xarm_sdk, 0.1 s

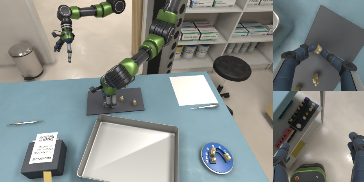R 582 -231 40, 49 0 -87, -2 -100 -1, 126, tips 0 -75 146, 12 74 147, -12 74 147. L 634 239 41, 16 -8 -98, -32 -95 3, 16, tips 0 12 146, 12 -12 147, -12 -29 147. Base. Camera 923 680 703, -50 -44 -75, -69 73 3
right.set_servo_cartesian([581.9, -230.7, 40.2, -179.0, -29.2, -1.6])
right.set_gripper_position(850)
right.move_thumb(0.0, -74.8, 145.6)
right.move_index(11.5, 73.6, 146.7)
right.move_middle(-11.5, 73.6, 146.7)
left.set_servo_cartesian([634.2, 239.5, 41.1, 178.3, -10.2, -18.3])
left.set_gripper_position(107)
left.move_thumb(0.0, 12.2, 145.8)
left.move_index(11.5, -12.1, 147.4)
left.move_middle(-11.5, -29.3, 146.5)
base.move(0.0, 0.0, 0.0)

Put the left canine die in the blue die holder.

right.set_servo_cartesian([581.8, -230.8, 40.3, -179.0, -29.2, -1.6])
left.set_servo_cartesian([634.0, 239.1, 62.2, 178.2, -10.2, -18.3])
left.set_gripper_position(9)
left.move_thumb(0.0, 7.7, 144.0)
left.move_index(11.5, -4.3, 144.6)
left.move_middle(-11.5, -29.4, 146.6)
base.move(0.1, 0.2, 0.0)
